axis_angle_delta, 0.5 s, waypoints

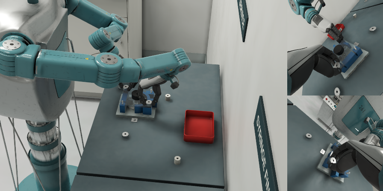R 472 -42 71, 0 0 -100, -99 11 0, 17, tips 16 31 124, 24 63 125, 6 62 125. L 367 46 73, 0 0 -100, -99 17 0, 17, tips 14 -30 124, 24 -62 125, 5 -62 124. Base. Camera 600 -1296 1062, -9 79 -61, 99 12 0

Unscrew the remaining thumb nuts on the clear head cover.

right position: 0.0 0.1 0.0; rotation: -0.01 0.00 -1.00 8.7; gripper: 1.9; thumb: 0.0 -0.2 0.0; index: 0.0 0.1 0.0; middle: 0.0 0.2 0.0
left position: 0.0 -0.1 0.0; rotation: 0.06 0.02 -1.00 8.9; gripper: 1.9; thumb: 0.0 0.1 0.0; index: 0.0 -0.2 0.0; middle: 0.0 -0.1 0.0
base: 0.0 0.0 0.0
